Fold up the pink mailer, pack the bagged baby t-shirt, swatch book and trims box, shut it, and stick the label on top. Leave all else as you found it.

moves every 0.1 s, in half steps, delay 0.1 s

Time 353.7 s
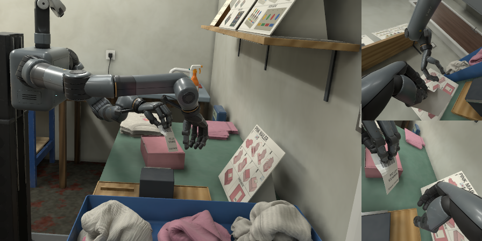C515 R518610578493599492557511581025t517526623i525568625m506568625r486568621e421561559 L492606611563570468443571542000t517460622i524448624m506448624r487449621e411617713

R493502517502496499500 L491504561503454496500e510492519
R488508533502488499500 L491506561504454495500e517486516
R479514559502478499500 L494506562504454495500e514486509
R472520580504472498500 L497506563504456495500e503496496
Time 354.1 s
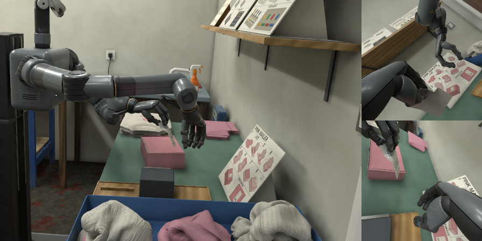C515 R516611584495600492552510585025t517526623i525568625m506568625r486568621e421561559 L491606626573568493434572522000t517460622i524449624m506449624r487449621e412616717

R467522592504468498500 L495506564503456496500e493506488
R465524597504466500500 L494506562503456496500
R465524597506466499500 L496506561505456497500
R467522596506466499500 L498510560505460497500
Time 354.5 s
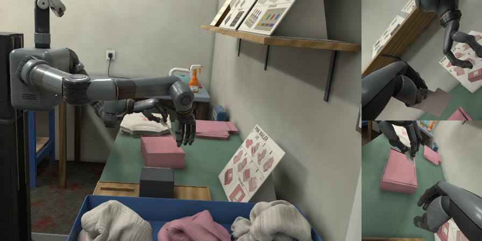C515 R510616602497600493533507594025t517526623i525568625m506568625r486568621e420564559 L490607640573566515433574503000t517460622i524449624m506449624r487449621e411617716

R467522592504468500500e516514521 L498518551503466496500
R471520586504470500500e514510522 L497526538502474499500
R478514566504478500500 L498524522502484499500t501496499i500503499
R485510540502486499500 L500518509t501497499
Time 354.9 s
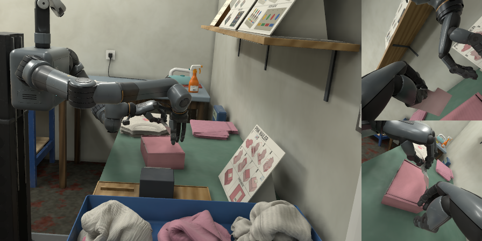C515 R502621624500600497506503600025t517526623i525568625m506568625r486568621e423568563 L489611652567564536436575486000t517460622i524449624m506449624r487449621e409618714

R492504515 L501512502m500501499
R497502504
R500500500
hold
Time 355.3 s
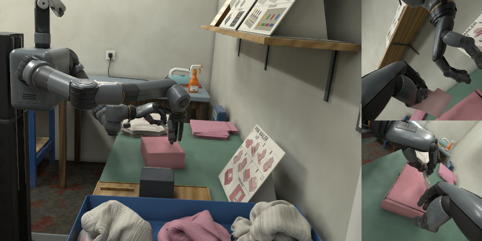C515 R501622627500600497502503600025t517526623i525568625m506568625r486568621e424569565 L489613653567564537436576486000t517460622i524448624m506449623r487449621e409619714

hold
L501502497504504500500
L501506497509510500500
L501510497515518499500
L501514497520524499500
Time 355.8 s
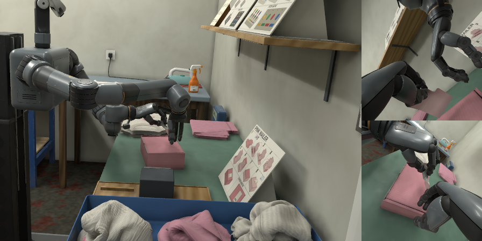C515 R501622627500600497503503600025t517526623i525568625m506568625r486568621e424569565 L489613653569562537436576491000t517460622i524448624m506449623r487449621e409619715

L499518498521526498500
L498518496520524499500
L498522496513514500500e504494529
L496528497506508499500
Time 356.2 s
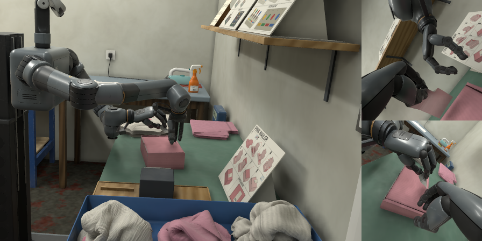C515 R501622627500600497503503600025t517526623i525568625m506568625r486568621e424569565 L490617652576556533437576514000t517460622i524448624m506449623r487449621e409618724

L492530497503504496500
L485532497
L480530497500500496500
L482530496502500495500
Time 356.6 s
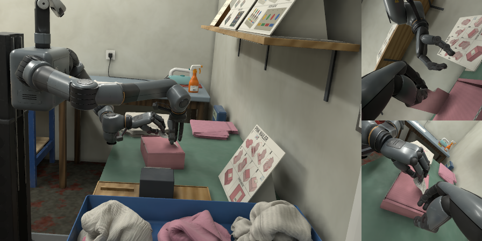C515 R501622627500600497503503600025t517526623i525568625m506568625r486568621e424569565 L488623651578554532439577519000t517460622i524448624m506449623r487449621e408619726

L485532497502500495500
L487532498500500496500
L490526498
L495518498501500497500
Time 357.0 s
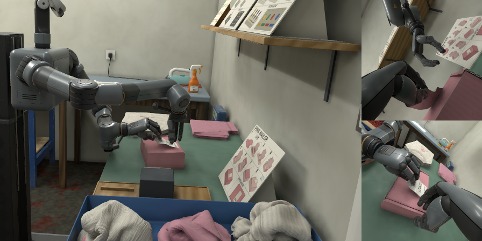C515 R501622627500600497503503600025t517526623i525568625m506568625r486568621e424569565 L484630651580550532442579520000t517460622i524448624m506449623r487449621e406621726

L497510499
hold
hold
R500502522 L497500499
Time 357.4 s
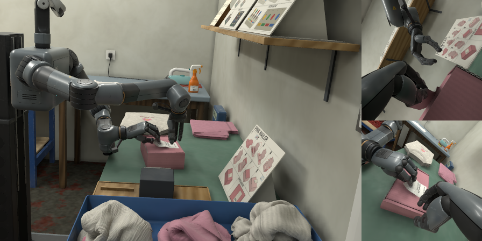C515 R501622627500600497503503600025t517526623i525568625m506568625r486568621e424569565 L483633650581549533443580520000t517460622i524448624m506449623r487449621e405621726

R500504547 L495500498
R502506576 L493500499
R504506593e528502549 L494500501
R503506600e529500555 L496500500
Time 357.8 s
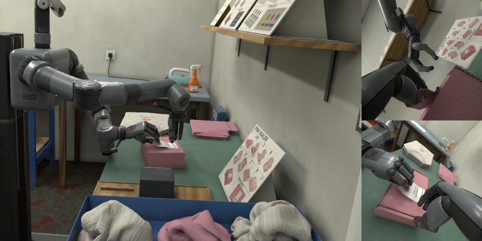C515 R501623637500600497503503600025t517526623i525568625m506568625r486568621e427570569 L482633650581549533443580520000t517460622i524448624m506449623r487449621e405621725

R502510594e524506555
R499524566e514514540 L497500499
R495538539e505516522
R492546515502498499500e501518511
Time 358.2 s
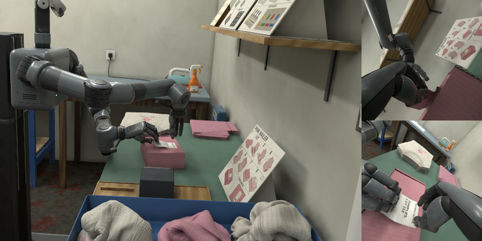C515 R501625655499600497502503600025t517526623i525568625m506568625r486568621e433572581 L482633650581549533443580520000t517460622i524448624m506449623r487449621e404621725

R492546502
R496538497
R499526498
R499518498
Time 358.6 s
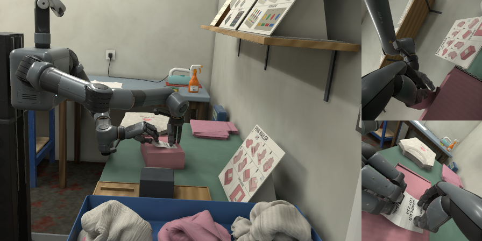C515 R500635658500600498502502600025t517526623i525567625m506567624r486568621e432576582 L482633650581549533443580520000t517461622i524448624m506449623r487449621e404621725

R501520497
Rm500502501 L502500499
Ri500503501 Lt500496499m500502499
Rm500503501 Lt500495499i500504498
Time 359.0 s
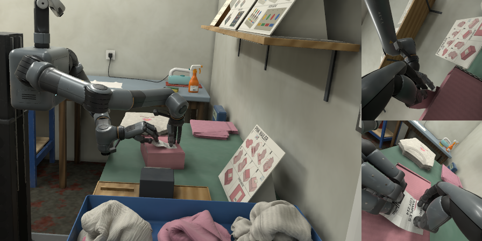C515 R500635659500600499502501600024t517526623i525566624m506566624r486568621e432576583 L481633650581549533443580520000t517461623i524448624m506449623r487449621e404621725

Rm500504502 Lt500494498i500505498
Rt499501500i500504501 Lt500495499i500504499
R500518496 Lt500499500i500501500m500501500
Rm500505502 Lt500501500i500499500m500499500r500499500
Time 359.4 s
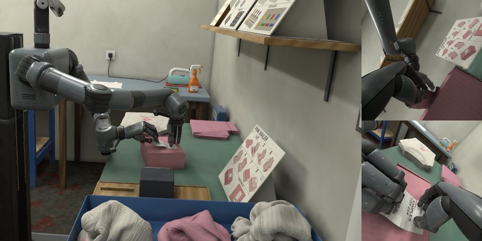C515 R500635659500600499502501600024t517526623i525566624m506566624r486568621e432576582 L481633650581549533443580520000t516460623i524449624m506449623r487449621e404621725

Rt500500501i500504502 Lt500502500i500498500m500498500r500498500
Ri500505502 Lt500502500i500498500m500497500r500497500
Rm500505503 Lt500503500i500497500m500497500r500497500
Rm500505502 Lt500506500i501493500m500493500r499493500
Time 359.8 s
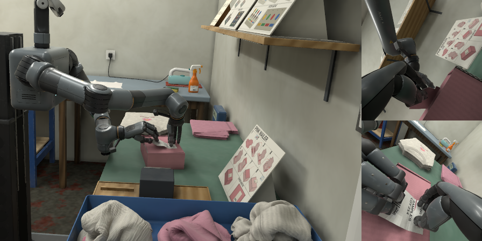C515 R500635658501600499502501600023t517527624i525566625m506567624r486568621e432576582 L481632650581549533443580520000t517462623i524447624m506447623r487447620e404621725

Rt500499500m500505502 Lt500509500i501492501m500492501r499492500
Ri500506501 Lt499510500i501493501m500493501r499492500
Lt499508500m500496501
Rm500505502 Lt499506500
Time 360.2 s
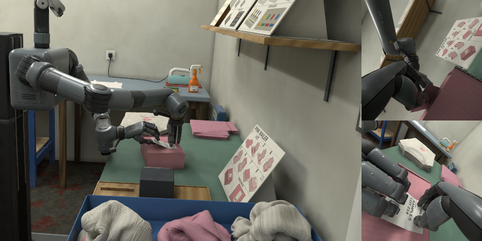C515 R500635658501600499502501600024t517527624i525567625m506567624r486568621e432576582 L481633650581549533443580520015t518470623i525439625m506439624r486438620e404621725

hold
Rt499498499 Lt499502500
L503500501t499500501
L503498501
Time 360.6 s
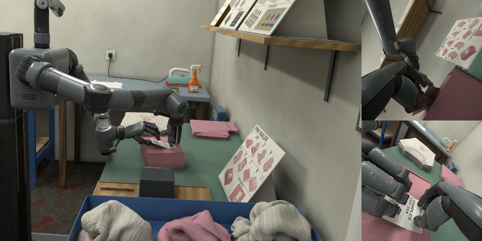C515 R500635658501600499502501600024t517527624i525567625m506568624r486568621e432576582 L481632650581549533443580520022t517475623i525437625m506437625r486436620e404621725

Rt501500500 L500496500t499498500
L496496500t499498500
Ri501506501 L487496498t499498500
Rt500501500 L474494493t499498500e497502499
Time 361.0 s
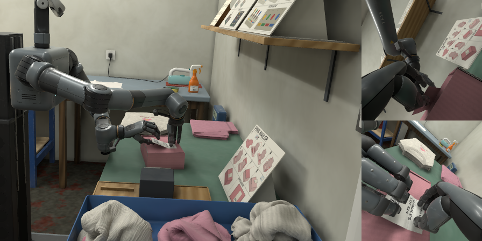C515 R500635658501600499502501600025t517525623i525567625m506567624r486568621e432576582 L481632650581549533443580520020t517474624i525437625m506437625r486436620e404621726

L462494488t499497499e494504497
L453496484e487510493
L441500483t501497500e482514491
Ri500504501 L441504486t501498500
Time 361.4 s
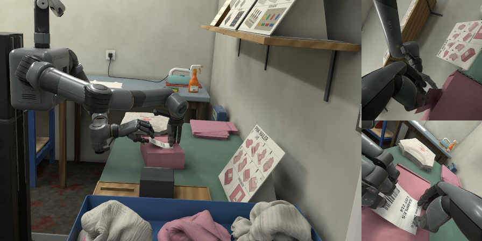C515 R500635659501600499502501600026t517526623i525569625m506568625r486568621e432576582 L475631649581549533443580520019t516472624i525437625m506437625r486436620e403623725

Ri500503501 L451506489
L467504493
Ri500502501m500503502 L485502497
L499502498
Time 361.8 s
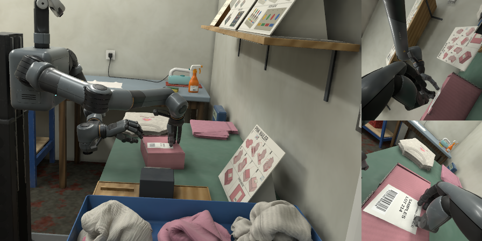C515 R500635658501600499502501600026t517526623i526569625m506569625r486568621e432576582 L463631646581549532443580520016t516470624i525437625m506437625r486436620e399625724

Rm500502501
R500520496i500502500
Ri500502500m500502501
Ri500501500
L504502500
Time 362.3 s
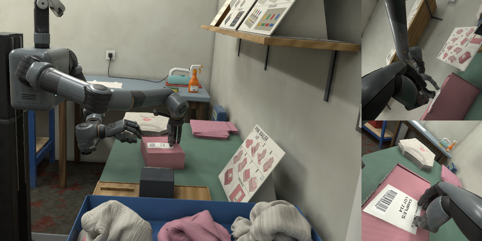C515 R500635659501600499502501600026t517526623i526569625m506568625r486568621e432576582 L461631645581549533443580520016t516470623i525437625m506437625r486436620e398625724

Rm500501500 L505502502
Rt500504500i500498500m500499500
Rt500506499i500497499m500498499 L504502500
Ri500497499
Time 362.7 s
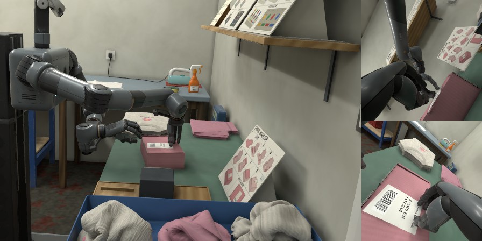C515 R500635659501600499502501600025t517527623i525568624m506568624r486568621e432576582 L462631646581549533443580520016t516470623i525437625m506437625r486436620e398625724

Rt500504499
R502518495i500497500m500499500 L502504499496496505500
R503518496496498502500 L499506503489492508500
R507516496496494502500i500497500 L497508506478488514500
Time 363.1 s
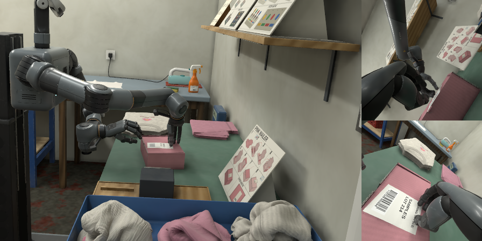C515 R500635659500600499502501600021t517530623i525568624m506566624r486568621e432576583 L462631645579552533441579517016t516470623i525437625m506437625r486436620e398626723

R510516497498492501500 L495510507468482521500
R512516496497492499500t500500501 L493510508463480524500
R513516495497492499500t500498501i500500501m500501501 L493512508459478526500e468514474
R514516497497492499500m500502501 L497524508466480522500
